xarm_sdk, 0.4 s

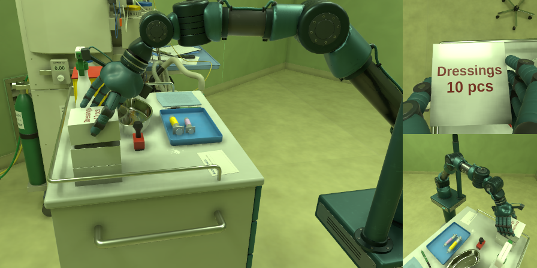R 190 812 1071, 1 57 -82, 100 -1 0, 100, tips 0 -60 145, 35 57 147, 12 58 147, -12 58 147, -35 58 147. Camera -635 776 1417, 87 -23 -43, -24 -97 4
arm.set_servo_cartesian([190.1, 812.2, 1071.4, 180.0, -34.5, 89.4])
arm.set_gripper_position(671)
arm.move_thumb(0.0, -59.6, 145.1)
arm.move_index(34.5, 56.6, 146.8)
arm.move_middle(11.5, 58.1, 147.1)
arm.move_ring(-11.5, 58.2, 147.0)
arm.move_little(-34.5, 58.3, 147.0)

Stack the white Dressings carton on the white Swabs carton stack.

arm.set_servo_cartesian([190.2, 813.4, 1060.8, 180.0, -34.8, 89.4])
arm.set_gripper_position(572)
arm.move_thumb(0.0, -48.7, 146.7)
arm.move_index(34.5, 52.2, 147.9)
arm.move_middle(11.5, 52.0, 147.8)
arm.move_ring(-11.5, 52.1, 147.8)
arm.move_little(-34.5, 52.1, 147.8)
